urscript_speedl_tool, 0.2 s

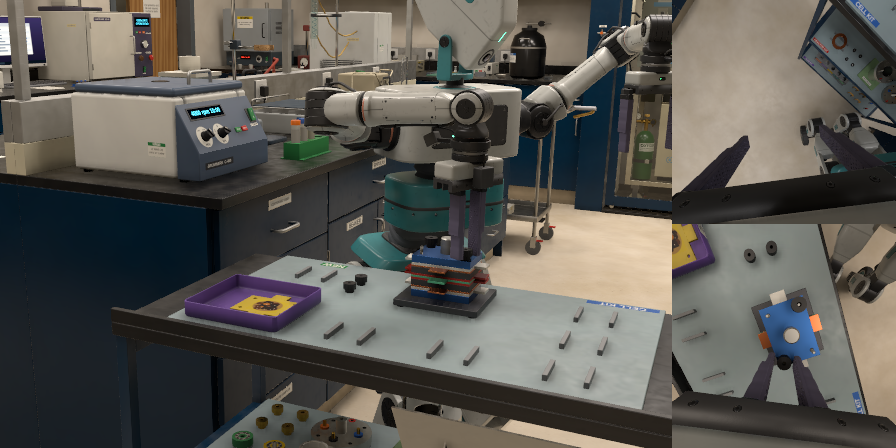R 238 398 1412, 0 100 0, 80 0 60, 33. L 715 265 1842, 0 100 0, -92 0 -40, 128. Base. Camera 521, 0 24 97, 100 -1 0

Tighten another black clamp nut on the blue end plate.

speedl(in_tool([0.000, 0.000, 0.000, 0.00, 0.00, -0.66]), a=5) # right
rq_move(226) # right
speedl(in_tool([0.000, 0.000, 0.000, 0.00, 0.00, 0.00]), a=5) # left
rq_move(0) # left
set_base([0.000, 0.000, 0.00])
